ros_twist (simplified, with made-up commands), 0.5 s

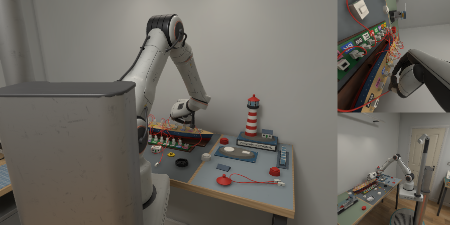R 768 -134 93, 70 -21 -68, 34 94 5, 0, tips 23 53 156, 26 78 157, 9 62 103, -14 57 92, -30 56 83. Base. Camera -491 -192 534, 95 11 -29, 11 -99 -2

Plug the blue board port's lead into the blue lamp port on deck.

twist: {linear: {x: 0.004, y: 0.001, z: -0.010}, angular: {x: 0.00, y: 0.00, z: 0.00}}
gripper: {position: 0.000}
thumb: {thumb_x: 0.002, thumb_y: 0.010, thumb_z: -0.008}
index: {index_x: 0.002, index_y: -0.010, index_z: -0.009}
middle: {middle_x: 0.001, middle_y: 0.000, middle_z: -0.012}
ring: {ring_x: 0.000, ring_y: 0.002, ring_z: -0.011}
little: {little_x: -0.001, little_y: 0.003, little_z: -0.009}
cmd_vel: {linear: {x: 0.000, y: 0.000}, angular: {z: 0.000}}
